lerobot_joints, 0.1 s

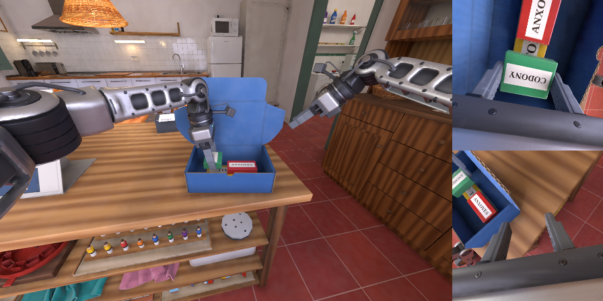R joints 107 42 -96 59 -54 70 -43, 623 -224 168, 35 57 -75, 85 -53 0, 51. L joints 103 12 -101 56 -66 83 -48, 562 41 67, 0 -20 -98, -100 0 0, 68. Torso joints 266. Base. Head 0 30. Camera 131 0 344, 87 0 -50, 0 -100 0
{"right_j1.pos": 106.7, "right_j2.pos": 41.8, "right_j3.pos": -95.7, "right_j4.pos": 58.8, "right_j5.pos": -54.2, "right_j6.pos": 69.8, "right_j7.pos": -43.5, "right_grip.pos": 47, "left_j1.pos": 103.0, "left_j2.pos": 12.0, "left_j3.pos": -100.7, "left_j4.pos": 56.0, "left_j5.pos": -66.3, "left_j6.pos": 82.8, "left_j7.pos": -47.7, "left_grip.pos": 62, "t1.pos": 266.3, "forward.pos": 0.0, "left.pos": 0.0, "turn_left.pos": 0.0, "pan.pos": -0.1, "tilt.pos": 29.9}

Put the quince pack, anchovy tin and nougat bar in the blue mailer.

{"right_j1.pos": 105.9, "right_j2.pos": 39.0, "right_j3.pos": -95.1, "right_j4.pos": 54.2, "right_j5.pos": -53.7, "right_j6.pos": 70.4, "right_j7.pos": -45.1, "right_grip.pos": 45, "left_j1.pos": 100.9, "left_j2.pos": 12.6, "left_j3.pos": -101.4, "left_j4.pos": 57.4, "left_j5.pos": -67.5, "left_j6.pos": 80.3, "left_j7.pos": -47.4, "left_grip.pos": 58, "t1.pos": 266.3, "forward.pos": 0.2, "left.pos": 0.0, "turn_left.pos": 0.0, "pan.pos": -0.1, "tilt.pos": 30.0}
